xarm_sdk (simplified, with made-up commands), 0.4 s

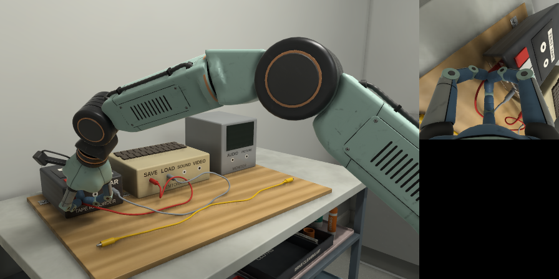R 682 261 936, 58 1 -82, 41 -87 28, 2, tips 0 -10 133, 5 3 129, -10 6 133. Base. Camera -69 505 1256, 76 -61 -24, -63 -78 0
arm.set_servo_cartesian([681.8, 261.1, 936.5, 160.9, -30.4, 35.0])
arm.set_gripper_position(12)
arm.move_thumb(0.0, -10.1, 133.3)
arm.move_index(4.5, 2.7, 129.4)
arm.move_middle(-10.2, 5.6, 133.4)
base.move(0.0, 0.0, 0.0)

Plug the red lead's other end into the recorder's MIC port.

arm.set_servo_cartesian([679.4, 261.7, 935.5, 160.9, -30.7, 35.1])
arm.set_gripper_position(0)
arm.move_thumb(0.0, -3.0, 128.8)
arm.move_index(2.5, 1.1, 127.9)
arm.move_middle(0.2, 0.1, 127.2)
base.move(0.5, 0.1, 0.0)
